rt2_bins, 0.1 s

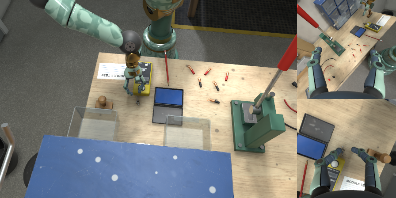R 261 -351 109, 40 -22 -89, -35 -93 8, 16, tips 0 -14 96, 0 14 97. L 333 98 374, 20 -80 -56, -92 3 -38, 83, tips 0 50 96, 0 -49 97. Camera 557 -563 775, -33 31 -89, 64 77 3

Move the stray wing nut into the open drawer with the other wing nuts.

0 124 130 123 131 129 127 204 128 128 128 128 128 128 128 128 128 128 128 128 0 128 128 128 128 128 128
